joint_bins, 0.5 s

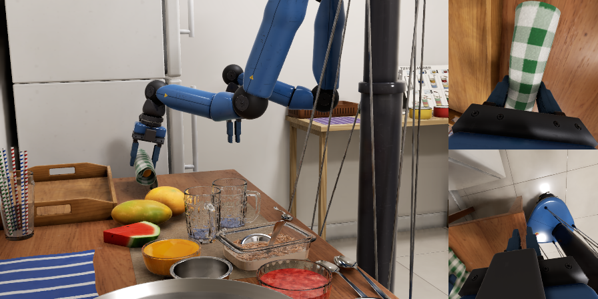R joints -10 -6 117 1 -111 66, 387 -159 871, 0 1 -100, -83 -56 -1, 16. L joints -10 16 84 -10 -89 133, 570 165 841, 20 13 -97, -81 -54 -24, 54. Torso joints 716. Base. Camera -227 1547 1176, 35 -92 -18, -94 -35 -2

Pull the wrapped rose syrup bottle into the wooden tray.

128 128 128 128 128 128 43 162 149 113 128 133 96 129 128 128 128 128
